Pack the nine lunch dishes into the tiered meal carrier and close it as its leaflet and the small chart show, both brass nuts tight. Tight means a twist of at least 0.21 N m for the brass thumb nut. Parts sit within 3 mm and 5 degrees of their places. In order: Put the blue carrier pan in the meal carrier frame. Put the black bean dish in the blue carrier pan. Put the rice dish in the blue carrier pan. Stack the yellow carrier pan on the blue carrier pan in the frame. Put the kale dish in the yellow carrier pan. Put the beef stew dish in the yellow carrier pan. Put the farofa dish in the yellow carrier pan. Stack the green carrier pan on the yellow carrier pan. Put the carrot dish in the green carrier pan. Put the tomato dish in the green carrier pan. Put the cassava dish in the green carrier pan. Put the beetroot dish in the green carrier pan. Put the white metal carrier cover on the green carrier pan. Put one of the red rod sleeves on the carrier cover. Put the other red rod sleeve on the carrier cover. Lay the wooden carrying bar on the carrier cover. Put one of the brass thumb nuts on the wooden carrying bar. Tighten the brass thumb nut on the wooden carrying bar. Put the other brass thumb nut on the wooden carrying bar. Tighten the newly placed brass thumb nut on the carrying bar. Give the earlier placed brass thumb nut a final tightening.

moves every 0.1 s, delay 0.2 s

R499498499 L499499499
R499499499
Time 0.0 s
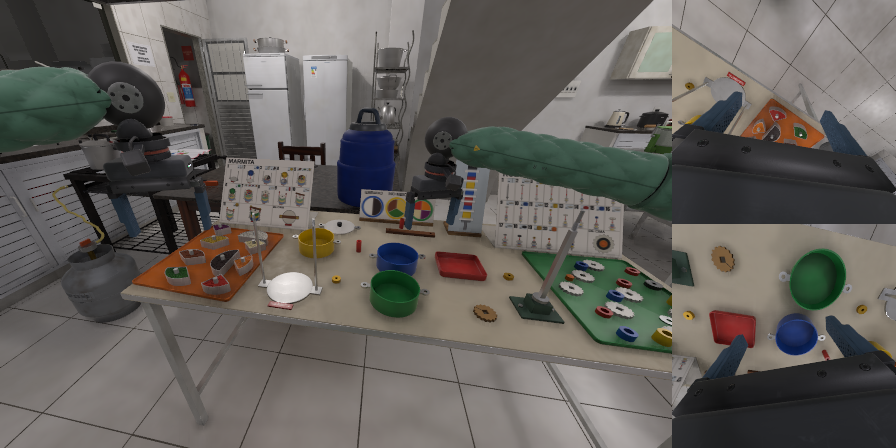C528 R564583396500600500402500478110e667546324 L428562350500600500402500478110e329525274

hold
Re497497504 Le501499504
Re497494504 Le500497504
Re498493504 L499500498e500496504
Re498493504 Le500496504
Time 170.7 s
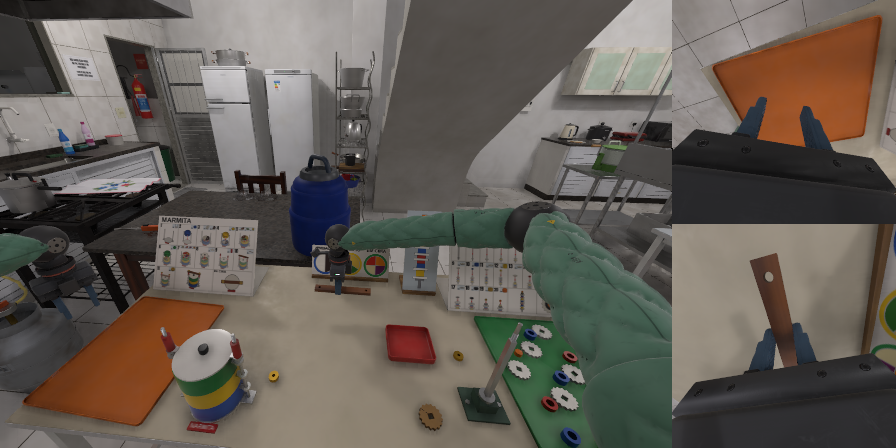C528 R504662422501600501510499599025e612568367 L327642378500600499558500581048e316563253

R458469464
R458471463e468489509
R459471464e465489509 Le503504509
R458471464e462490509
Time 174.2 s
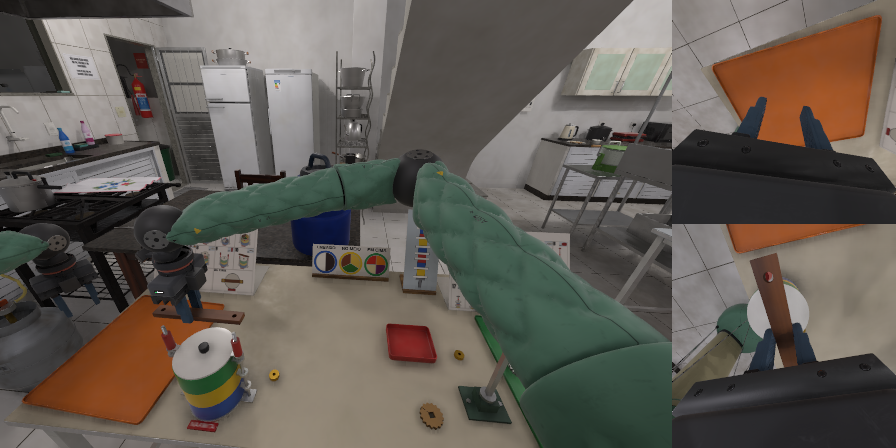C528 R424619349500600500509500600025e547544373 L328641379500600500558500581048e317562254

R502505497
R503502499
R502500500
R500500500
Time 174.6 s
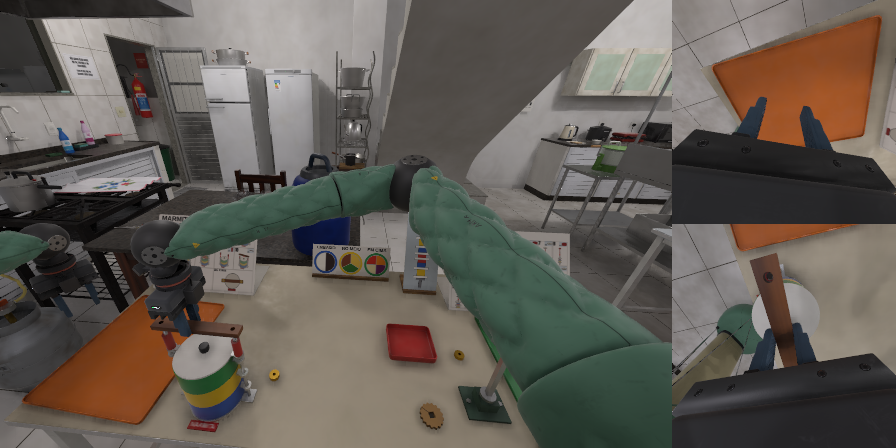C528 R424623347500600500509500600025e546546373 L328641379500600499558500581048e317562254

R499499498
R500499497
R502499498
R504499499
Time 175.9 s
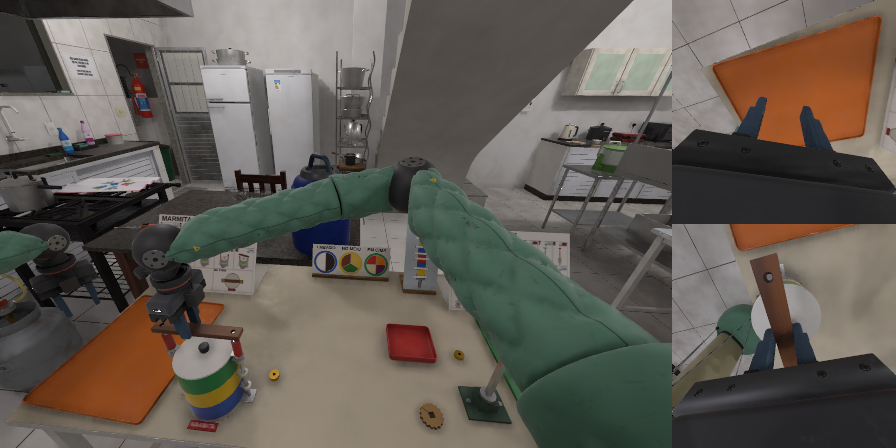C528 R423624347500600500509500600025e546547373 L328641379500600500558500581048e317562254

R501504499
R503503499
R503501499
R501500500
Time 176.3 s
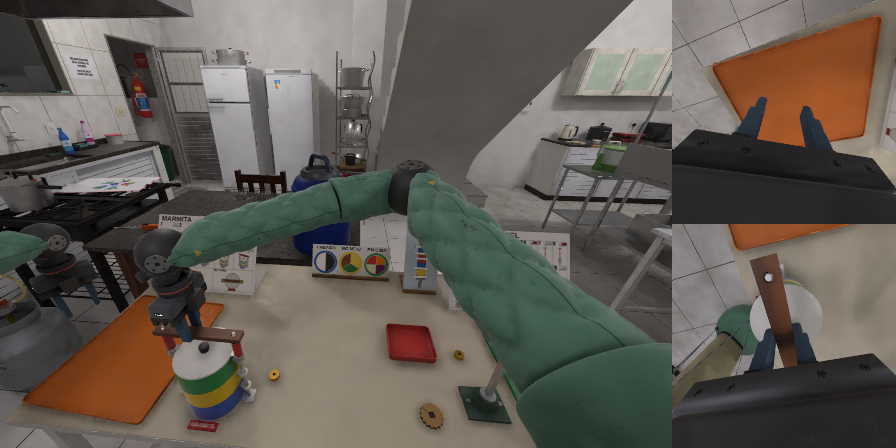C528 R424627347500600500509500600025e546549374 L328641379500600500558500581048e317562254

R499499501
R500499498
R502499496
R502499499
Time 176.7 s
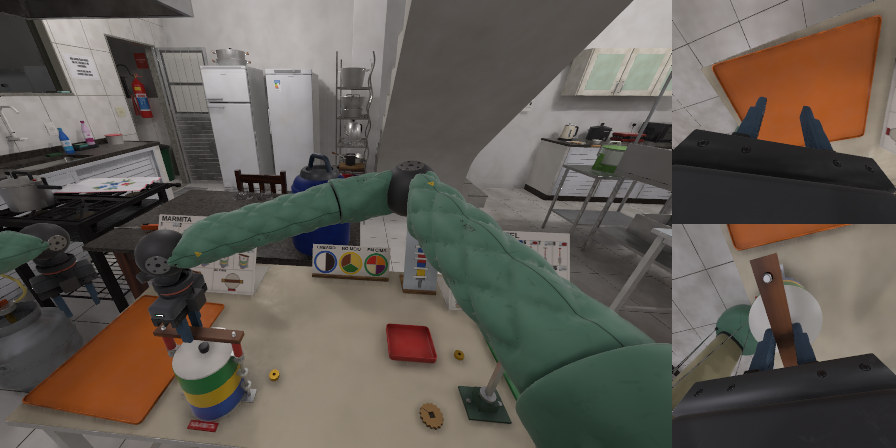C528 R423628348500600500509500600025e545549374 L328641379500600500558500581048e317562254

R502499501
R501499500
R499499497
R500500498
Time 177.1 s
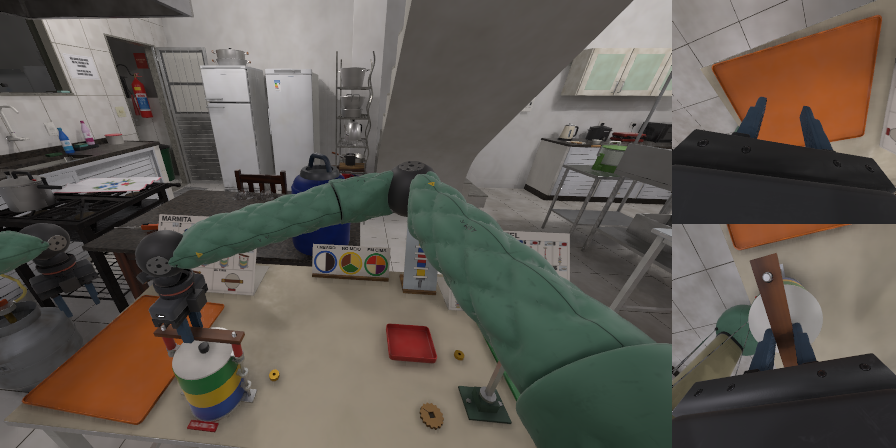C528 R423628347500600500509500600025e546550374 L328641379500600500558500581048e317562254

R502501499
R502501500
hold
hold
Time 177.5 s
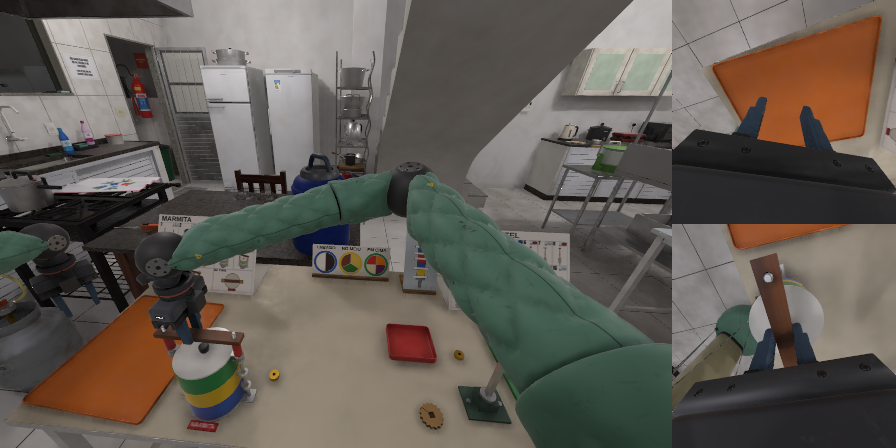C528 R423629347500600500509500600025e545550374 L328641379500600500558500581048e317562254

hold
R501499499500500500519
hold
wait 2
R502495499
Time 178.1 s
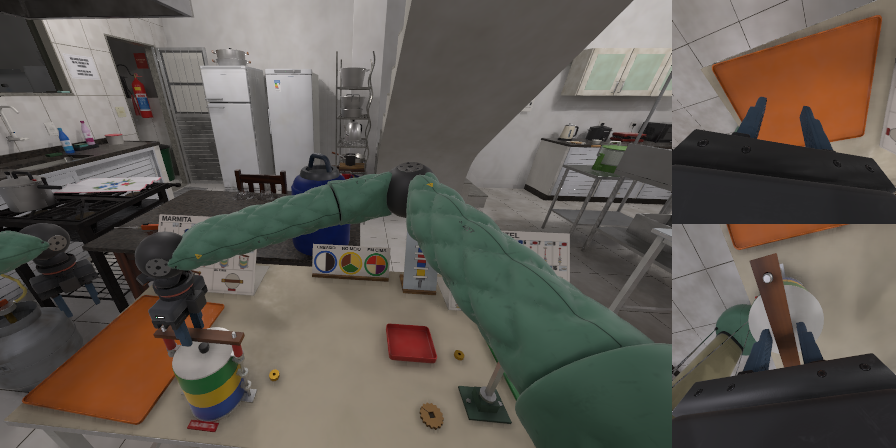C528 R423629347500600500509500600044e545550374 L328641379500600500558500581048e317562254

R502489499e496496499
R504480499500494500500
R507471500500485500500
R518471504500476500500
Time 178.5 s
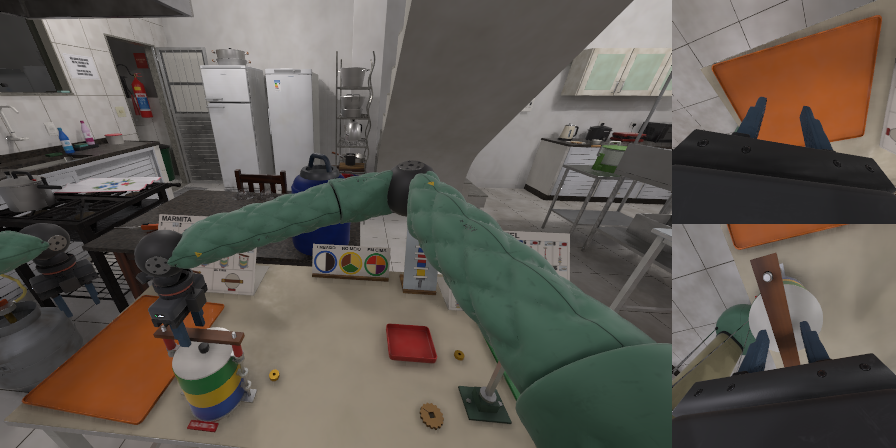C528 R424627347500600500509500600044e545548373 L328641379500600499558500581048e317562254

R533479508500467500500
R544490511500461500500
R550500513500458500500
R552510513500456500500e548516502
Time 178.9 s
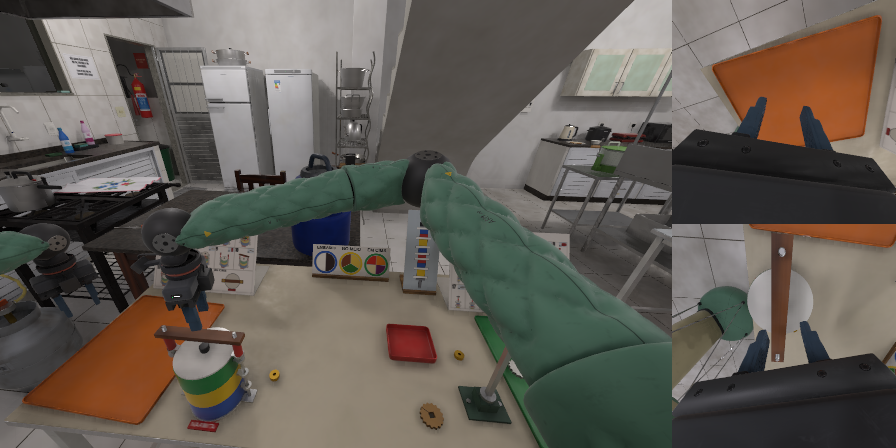C528 R434616350500600500466500594044e560545375 L328641379500600500558500581048e317562254

R549522511500456500500e544519500
R541532509500456499500e535524500
R530541506500457499500e521530500
R517545503500460500500e510529501
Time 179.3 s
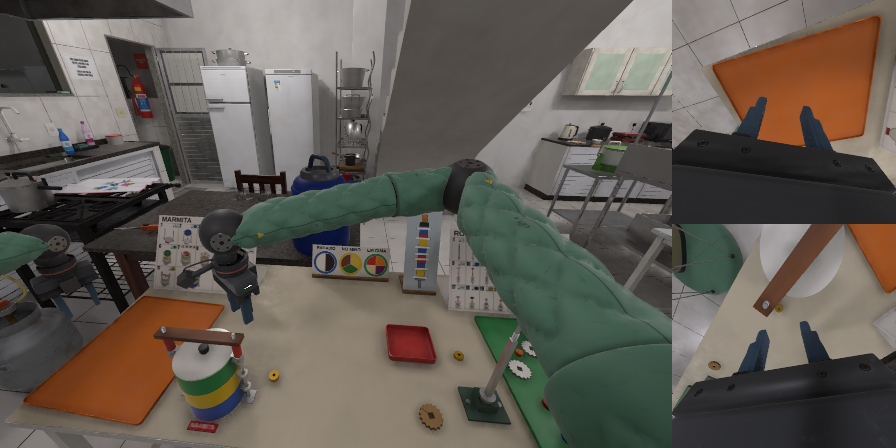C528 R455624356499600500415499552044e581552374 L327641379500600499558500581048e316562254

R508551501500463500500
R502549500500472500500
R502549499500487500500
R501546499
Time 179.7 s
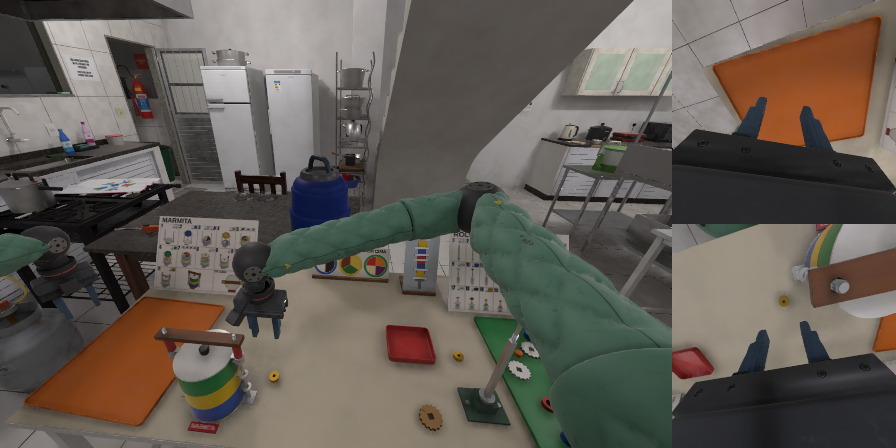C528 R461643357500600500400500502044e584563374 L327643379500600500558500581048e316563254

R501544499
R502540499e490524500
R502531499
R501522499
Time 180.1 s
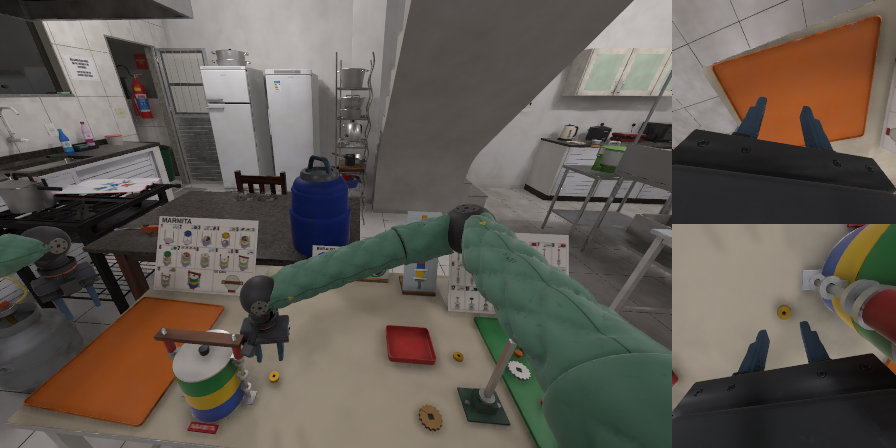C528 R461667357500600499400500491044e581577374 L327643379500600500558500581048e316563254

R500510499
R501504499
hold
hold
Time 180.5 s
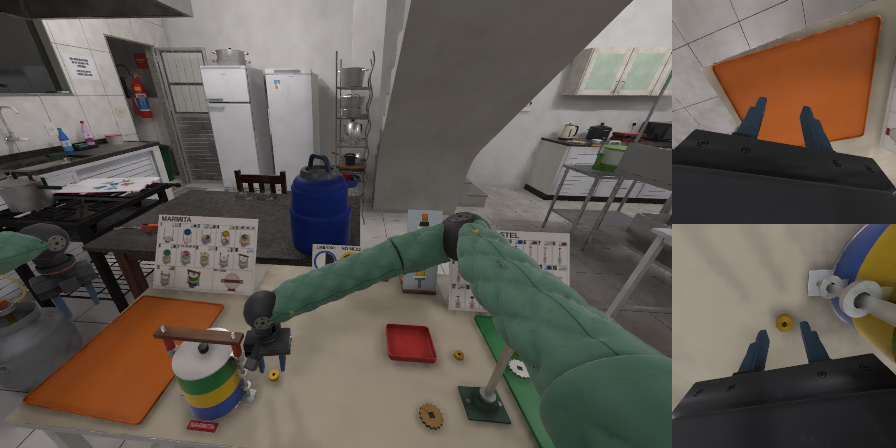C528 R461674357500600500400500491044e580579374 L327641379500600500558500581048e316562253

R501499499
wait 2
R501504500
R500510500
R500515500
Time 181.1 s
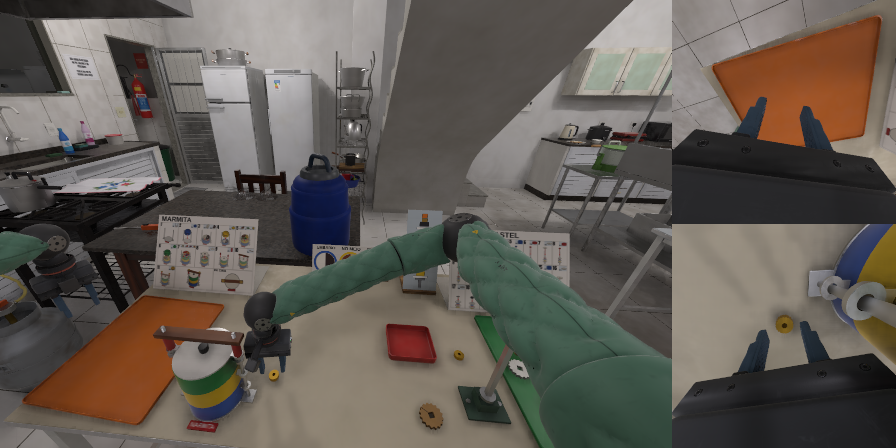C528 R461675357500600500400500491044e580579374 L327641379500600500558500581048e316562254

R501516500
R501512500
R501505499500500500460
R501502499500500500460
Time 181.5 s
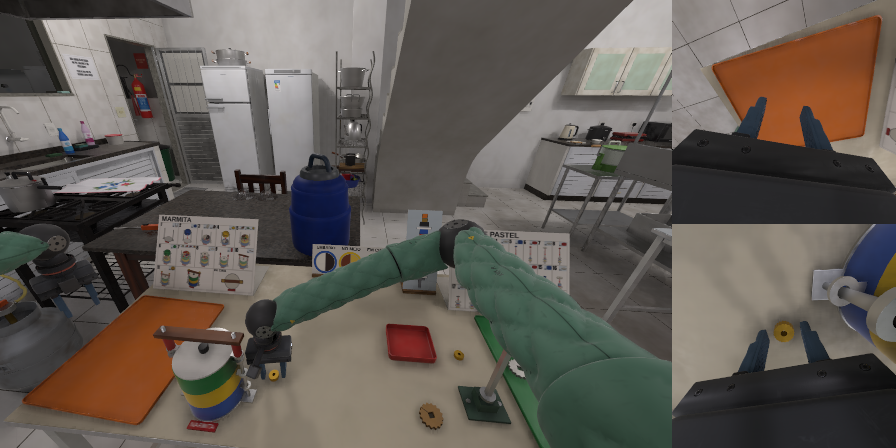C528 R461682358500600500400500491044e579584374 L327641379500600499558500581048e316562254

R501500499500500500462
hold
hold
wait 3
R501492499
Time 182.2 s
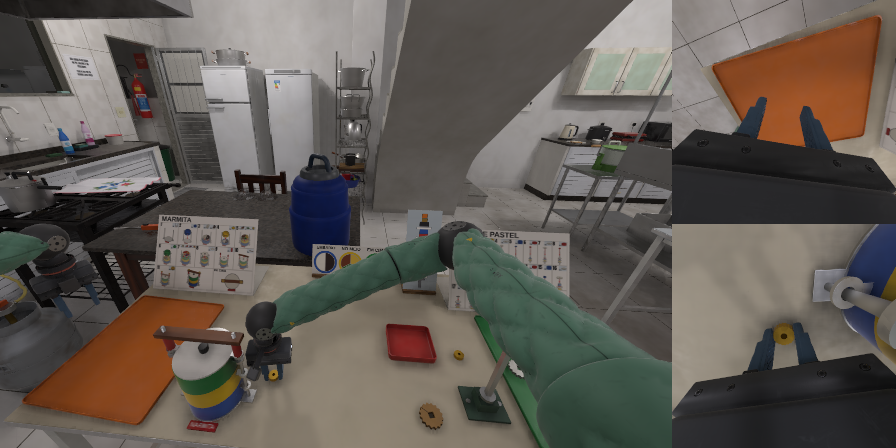C528 R461683358500600499400500491027e579584374 L327641379500600500558500581048e316562254

R501484499
R501472500
R501462500
R501455500
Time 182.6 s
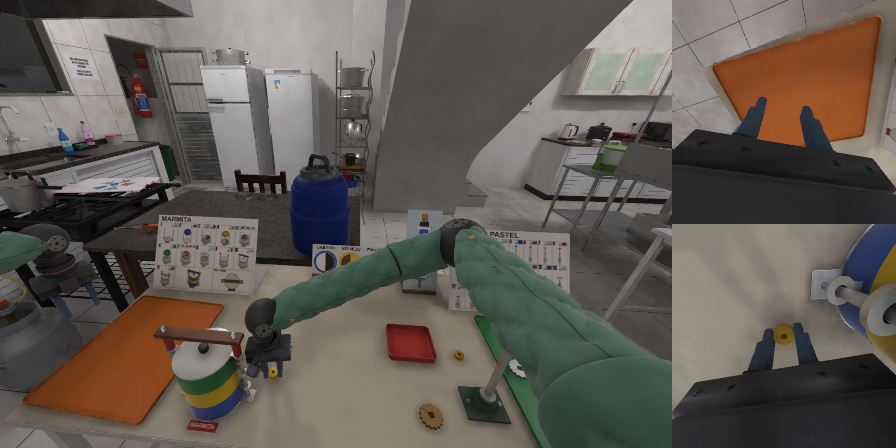C528 R461677357500600499400500491027e580581374 L327641379500600499558500581048e316562253

R501454499e501474502
R501453499
R501453499
R501453499
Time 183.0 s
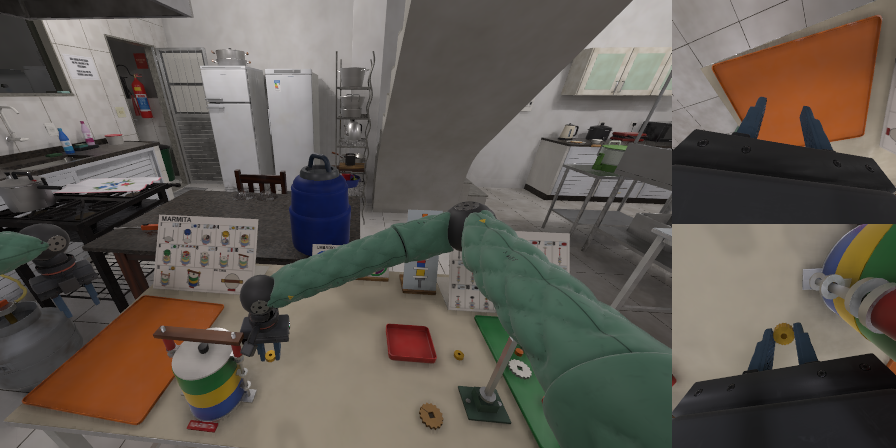C528 R461657358500600500400500491027e582569375 L327641379500600500558500581048e316562254

R499451499500498500500
R491447498500493500500
R481448497500486500500
R466456495500476500500e461479502
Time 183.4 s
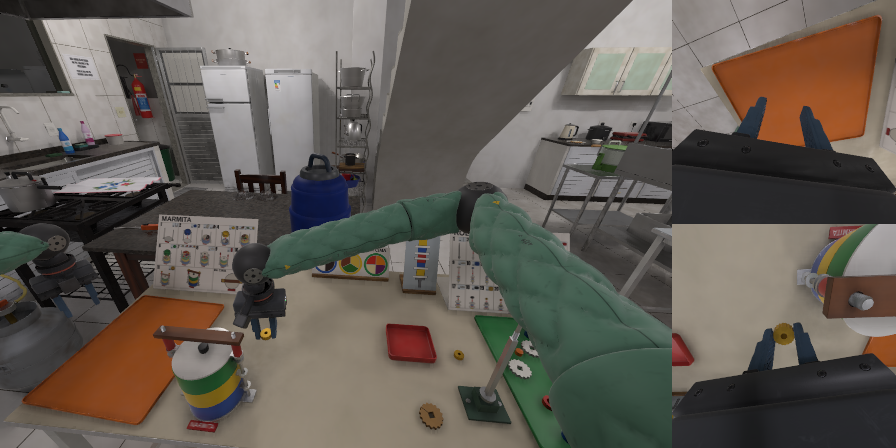C528 R460638357500600500401500489027e584561374 L327641379500600499558500581048e316562254

R454467493500468500500 Le503501509
R446475491501463500500
R446482491501462500500
R446486491500461501500
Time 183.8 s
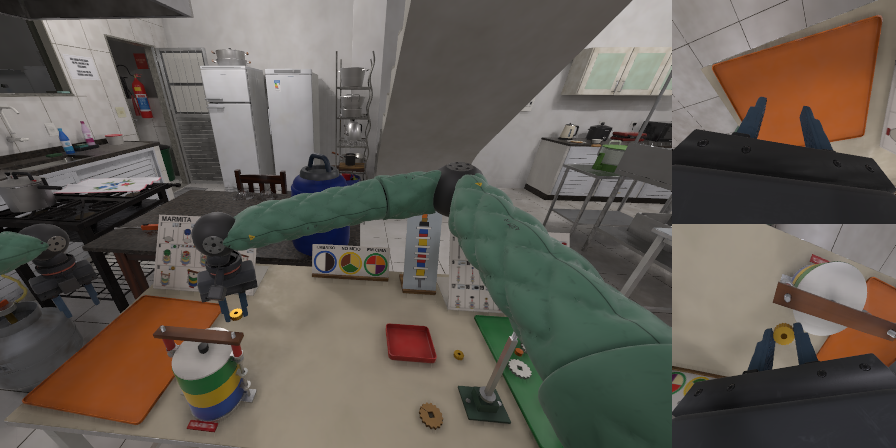C528 R440621355501600500417500444027e564550375 L327642379500600500558500581048e316563254

R445486491500460501500
R448488491500462501500
R454490492500467501500
R465494494501474501500
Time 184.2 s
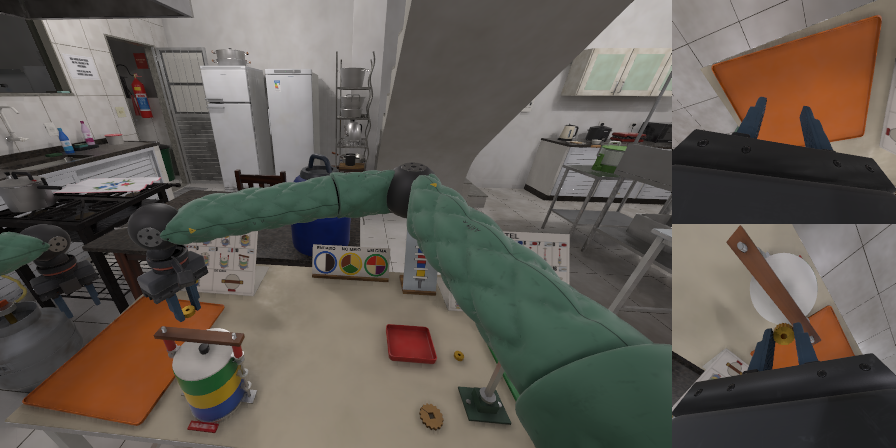C528 R419616351501600499457500410027e546550374 L328642379500600499558500581048e317563254

R477499495501482501500
R489502497500491501500
R498502499
R502501500
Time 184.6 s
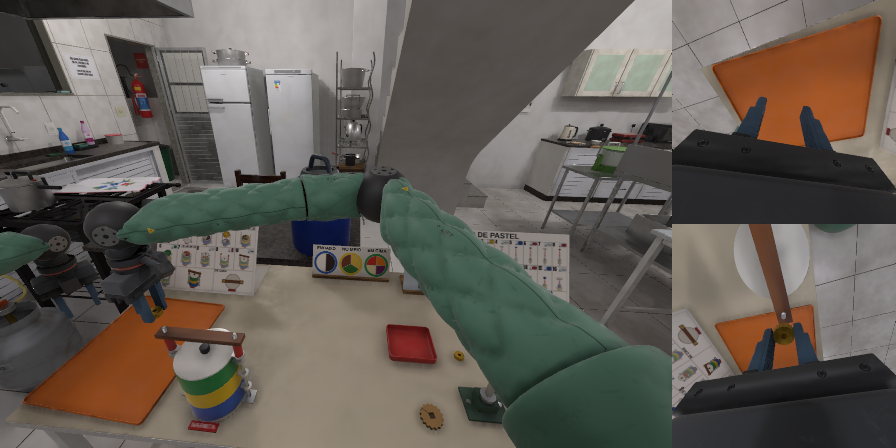C528 R405615349500600500490500400027e531552371 L328642379500600500558500581048e317563254

hold
hold
hold
hold
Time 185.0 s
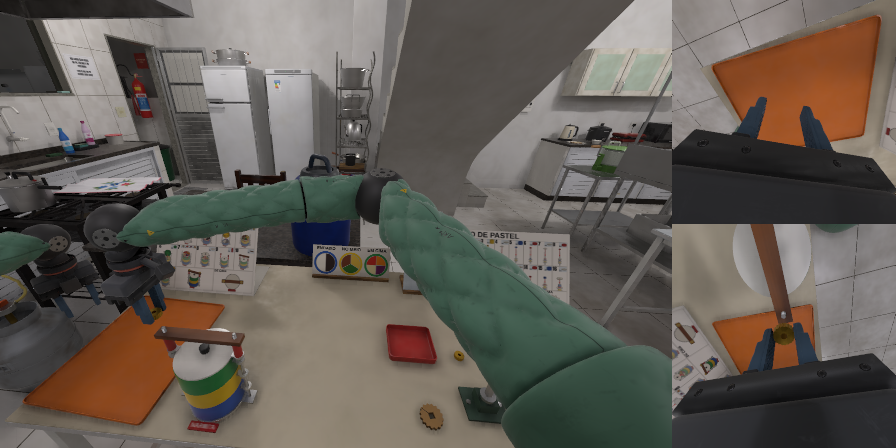C528 R404616349500600499491499400027e529552371 L328642379500600500558500581048e317563254

hold
hold
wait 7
R503501498
R504506498
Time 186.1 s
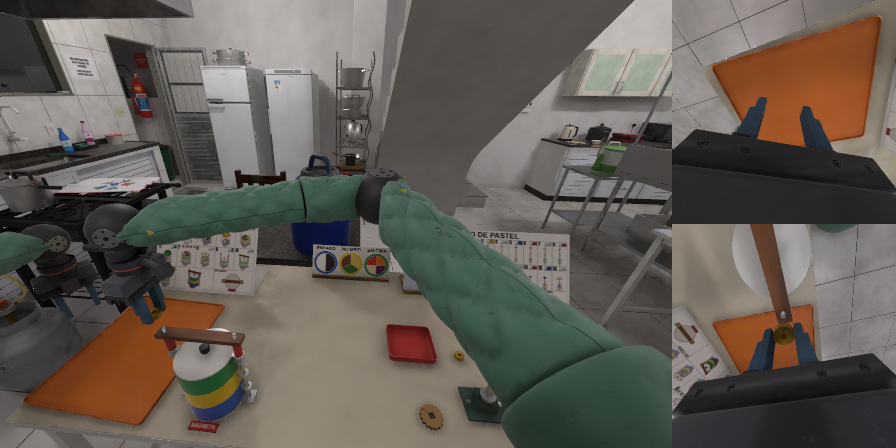C528 R404616349500600499491499400027e530552371 L328642379500600500558500581048e317563254

R506511498
R506513498
R505511499
R503507499
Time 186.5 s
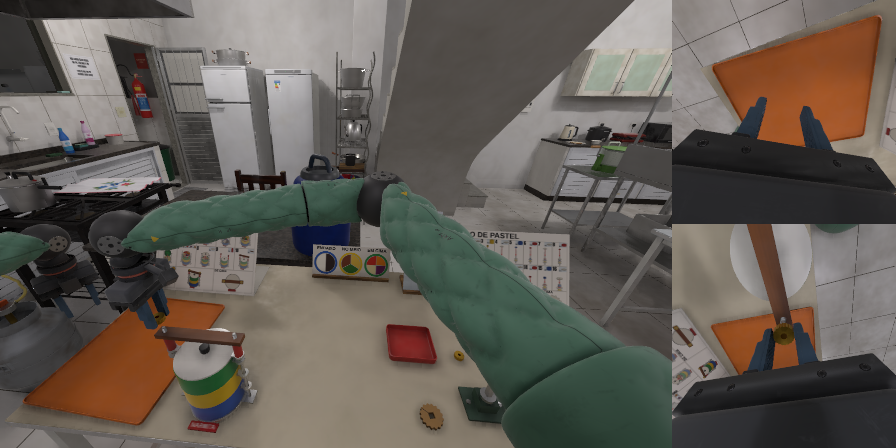C528 R406620349500600499491499400027e530554371 L328642379500600500558500581048e317563254

R502503499
R502501499
hold
R501499500
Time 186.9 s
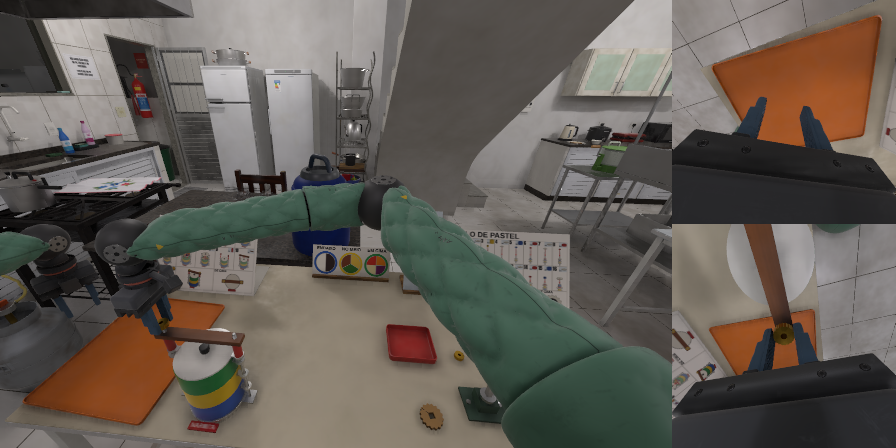C528 R407623349500600499491499400027e531556371 L328642379500600500558500581048e317563254

R500499499
R500499497
R501499498
R502499499
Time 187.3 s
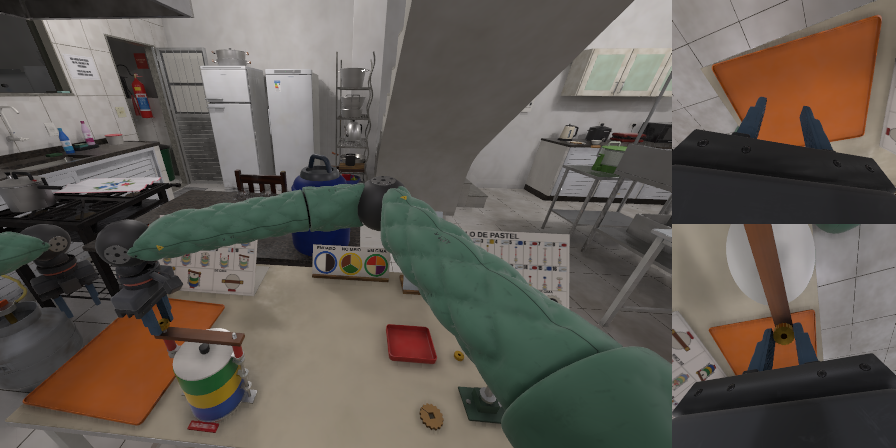C528 R406624349500600499491499400027e531557372 L328642379500600500558500581048e317563254

R502500499
R501501499
hold
hold
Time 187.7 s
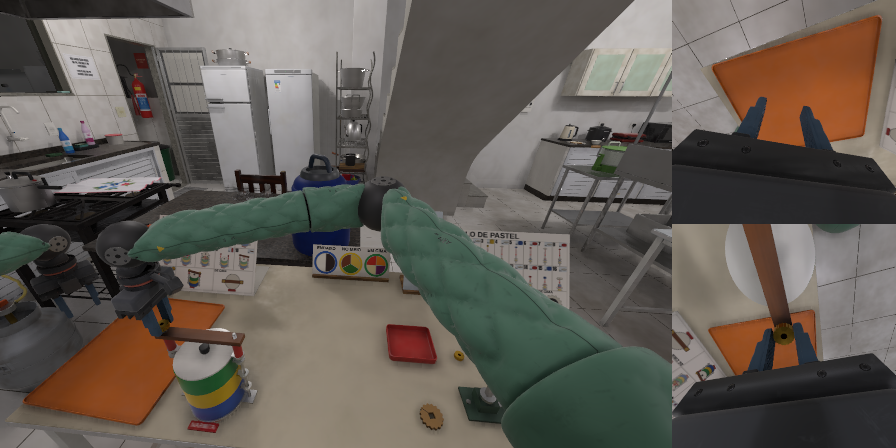C528 R407625349500600499491499400027e531557372 L328642379500600500558500581048e317563254

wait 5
R501499499
R501500499
R501501498
R501501498500502500500
R501500498500515500500
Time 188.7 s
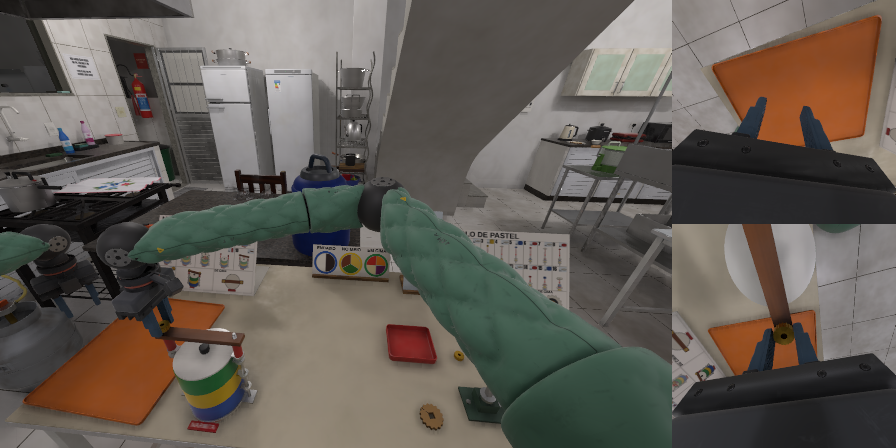C528 R406625349500600499491499400027e531557371 L328642379500600500558500581048e317563254

R501500498500530500500e492502498
R501500498500542500500
R500500498500550500500
R500500498500553500500
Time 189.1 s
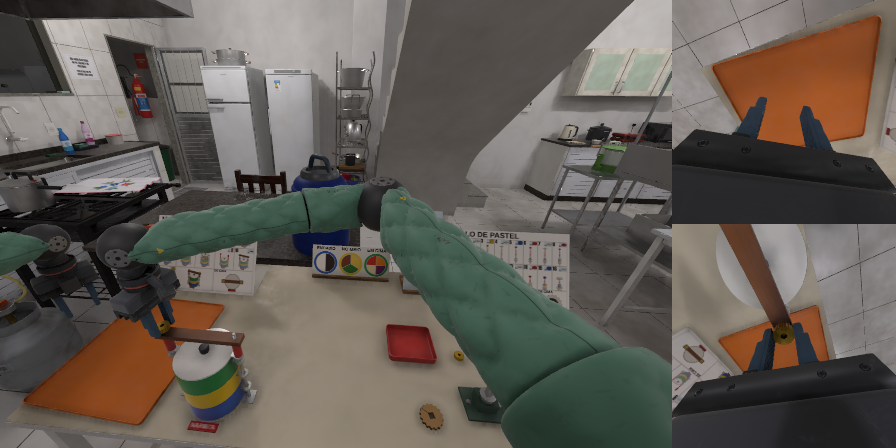C528 R406625349500600500467500405027e530556371 L328642379500600500558500581048e317562254

R500500498500553500500
R500500498500553500500e493498498
R500500498500553500500
R500500498500554500500
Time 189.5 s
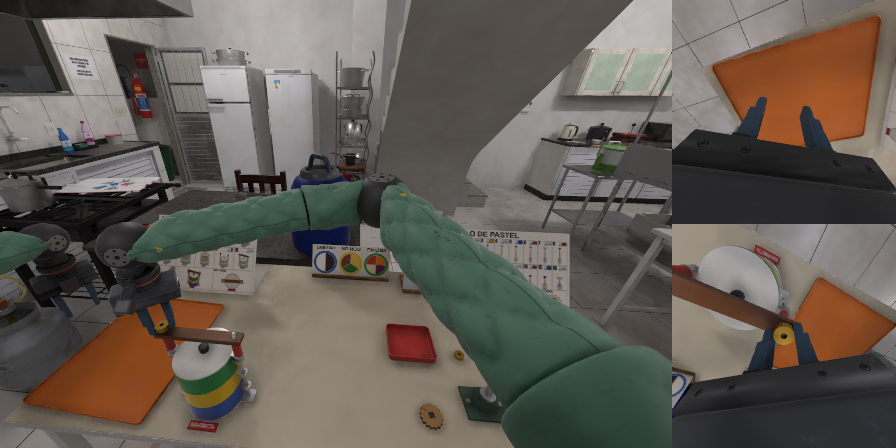C528 R406625349500600500410500456027e530555371 L328641379500600500558500581048e317562254

R500500498500555500500
R500500498500553500500
R500500498500554501500
R500500498500553501500e493498498
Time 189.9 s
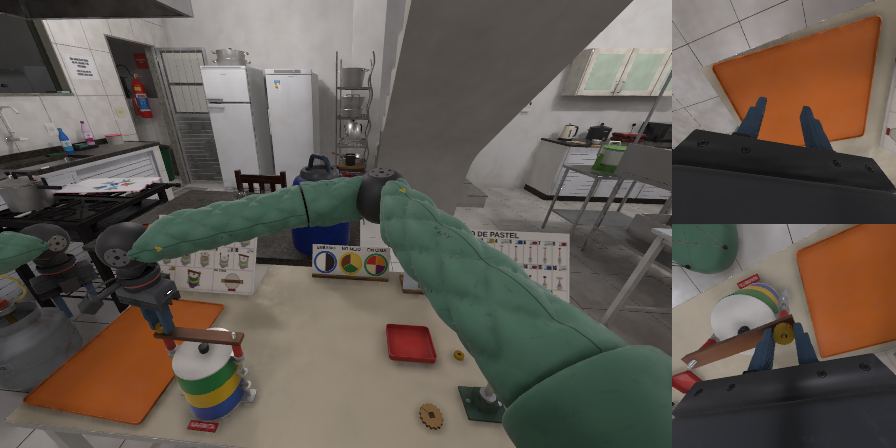C528 R406625349500600500411501545027e530552371 L328641379500600500558500581048e317562254

R500500498500554500500
R499500498500555500500
R499500498500553500500
R500500499500553501500
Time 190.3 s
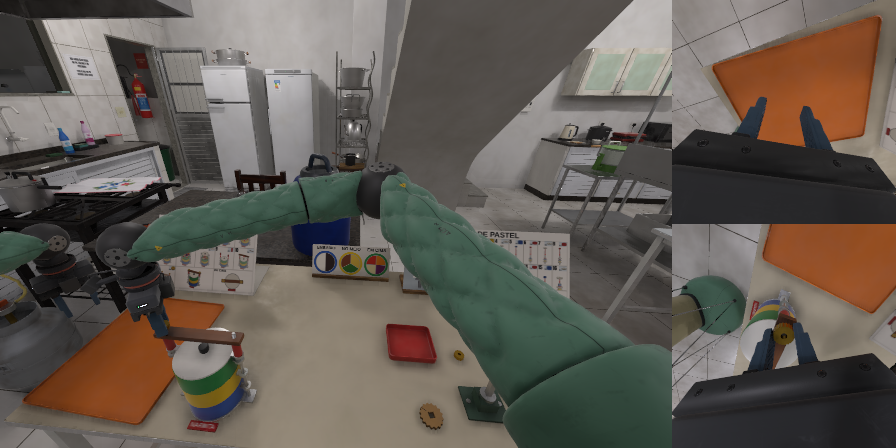C528 R406625349500600500462500592027e529549370 L328641379500600500558500581048e317562254

R500500499500553501500
R500500499501555500500e492495497
R500500499501555500500
R500500499500553500500
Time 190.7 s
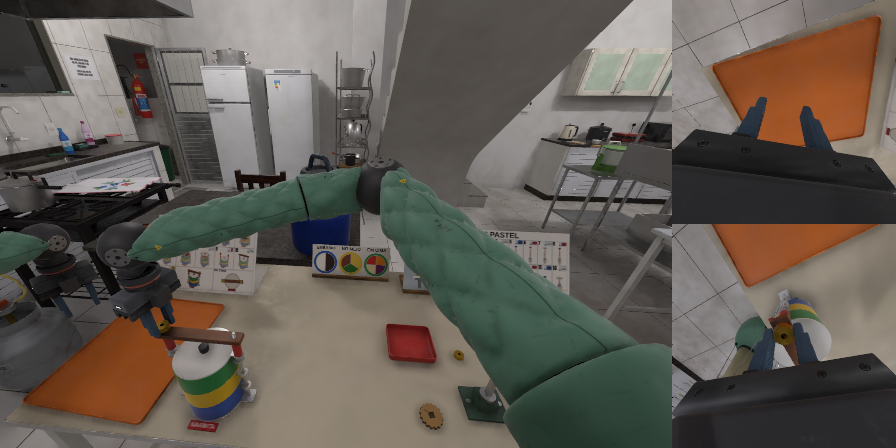C528 R406625349500600499550500587027e529545370 L328641379500600500558500581048e317562254

R500500499500554500500
R500500499500555500500
R500500499501554500500e491493496
R500500499501555500500
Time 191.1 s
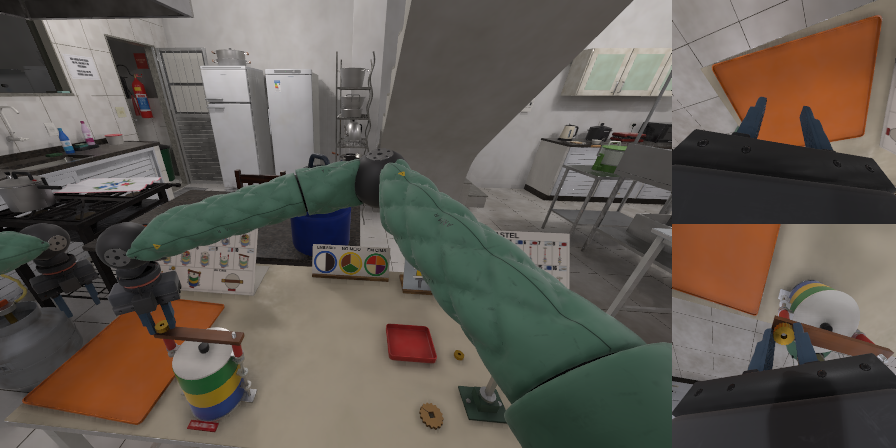C528 R406625349500600499597500524027e528541369 L328641379500600500558500581048e317562254

R500500499500554500500
R500500499500554500500
R500500499500548500500
R500500499500540501500
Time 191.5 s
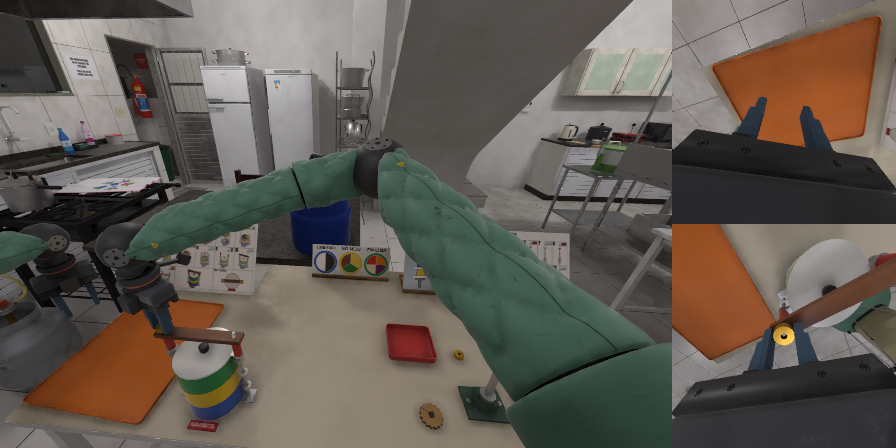C528 R406625349500600500589499454027e527536368 L328641379500600500558500581048e317562254

R500500499500525501500
R500500499500510500500
hold
hold
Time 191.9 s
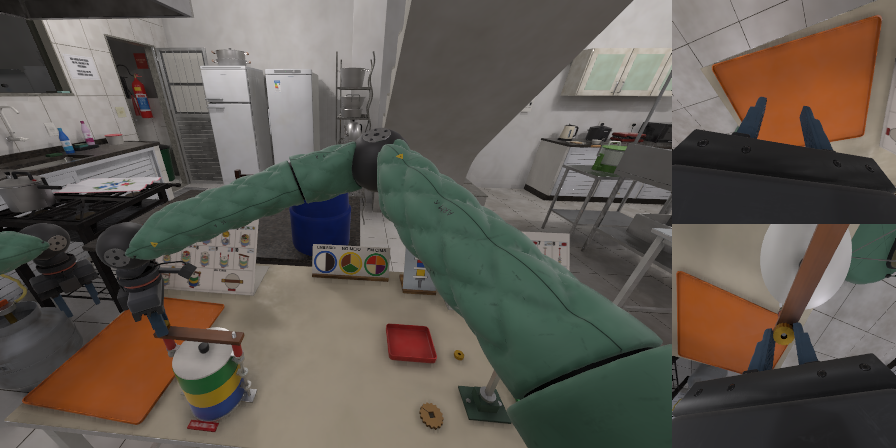C528 R406625349500600500549499413027e527533367 L328641379500600500558500581048e317562254

R500500499500500501510
hold
hold
hold
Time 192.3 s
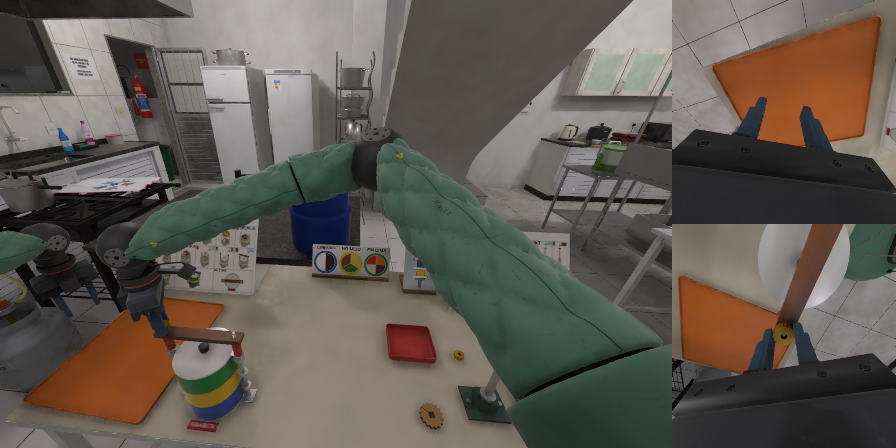C528 R406625349500600500547500412030e526532367 L328641379500600500558500581048e317562254

R502498498500494500500
R502497498500480500500
R502496499500466500500
R502497500500455501500
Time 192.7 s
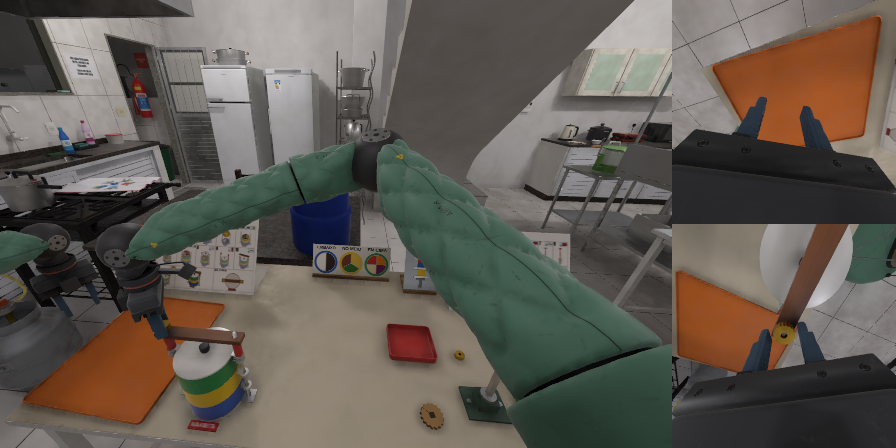C528 R406625349500600499559499420037e527534367 L328641379500600500558500581048e317562254

R501499499500448501500e497516503
R501499499501447500500
R501498499501446500500
R501499499500446500500
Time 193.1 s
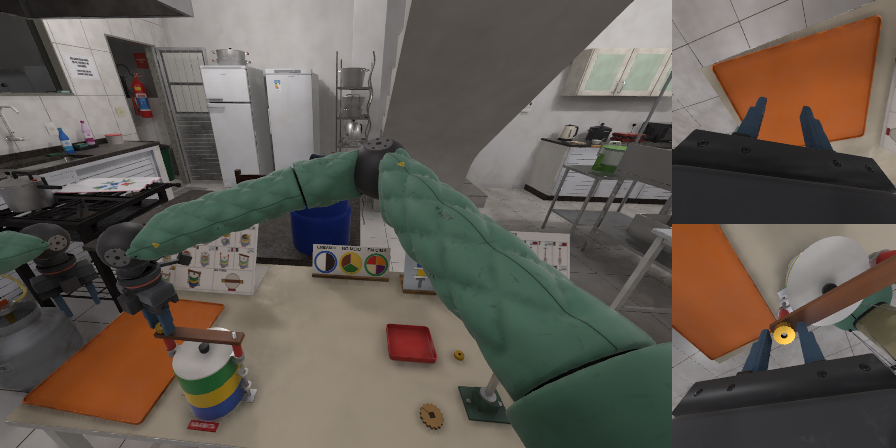C528 R406625349500600499596500471037e528537368 L328641379500600499558500581048e317562254

R502499499500447500500
R502499499500446501500
R501498499500446501500
R501498499500447500500
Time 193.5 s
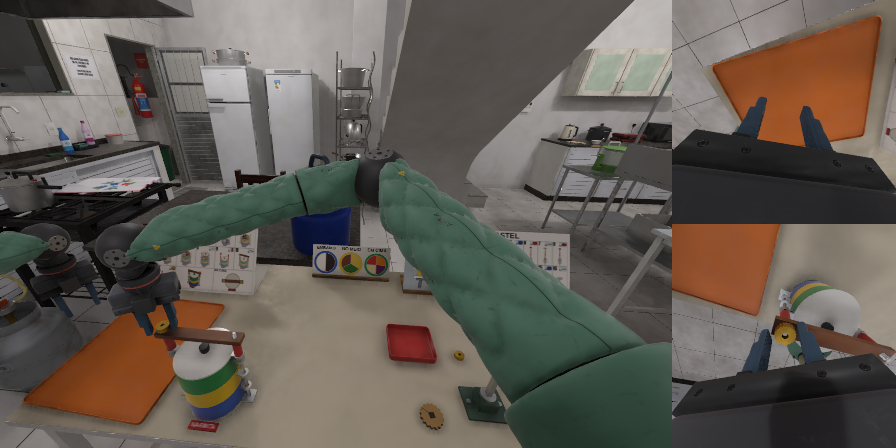C528 R406625349500600500580500560037e529544370 L328641379500600500558500581048e317562254

R501499499500445500500
R501499499500446500500
R501498499500447500500e495511500
R501498499500447501500
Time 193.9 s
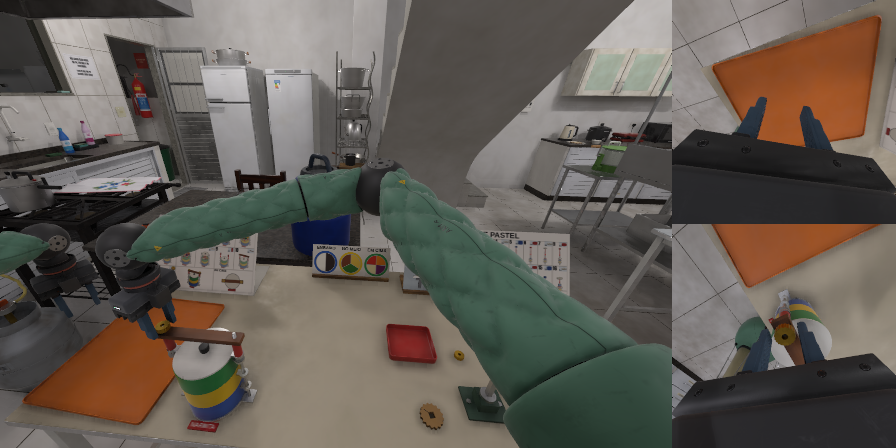C528 R406625349500600500521500598037e529547370 L328641379500600500558500581048e317562254

R501498499500446501500
R502499499500446500500
R502499499500446500500
R501499499500445500500
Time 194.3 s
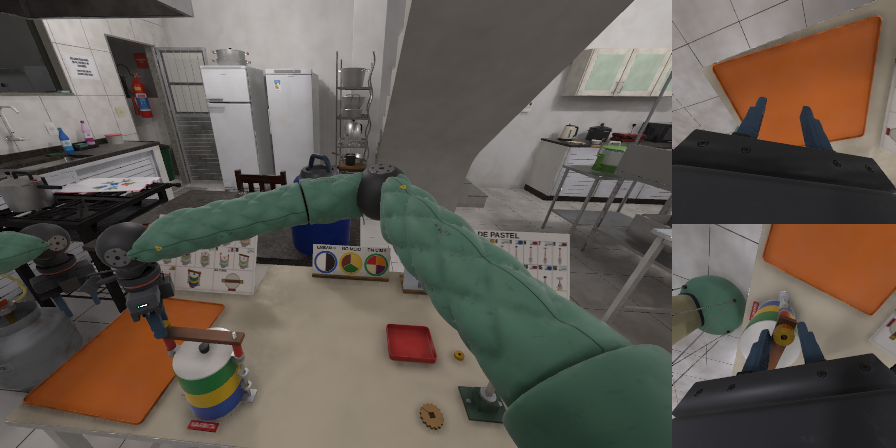C528 R406625349500600500435500576037e530551371 L328641379500600500558500581048e317562254

R501498499500446500500e493508499
R501498499500447500500
R501498499500446501500
R502499499500446501500
